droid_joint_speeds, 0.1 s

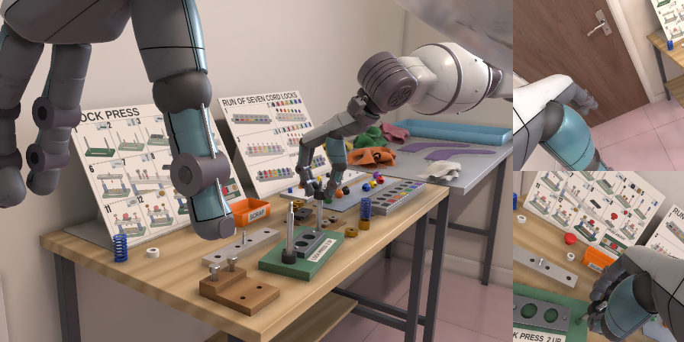R joints 138 63 -97 124 60 -81 78, 712 -261 119, 0 0 -100, 97 -25 0, 19, tips 21 39 153, 33 77 155, 9 78 155. L joints 134 85 -65 123 86 -88 37, 598 428 307, 0 0 -100, -100 0 0, 119, tips 22 14 152, 30 -130 154, 6 -130 154. Torso joints 269. Base. Camera 396 625 387, 45 -86 -24, -88 -47 2

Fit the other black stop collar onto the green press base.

[-0.27, 0.00, -0.06, 0.02, -0.30, 0.14, 0.13, 0.97, 0.000, 0.010, 0.000, 0.000, 0.000, 0.000, 0.000, 0.000, 0.000, 0.00, 0.01, 0.00, 0.00, 0.00, 0.00, 0.00, 0.00, 0.000, 0.000, 0.000, 0.000, 0.000, 0.000, 0.000, 0.000, 0.000, -0.001, 0.000, 0.000, 0.00]
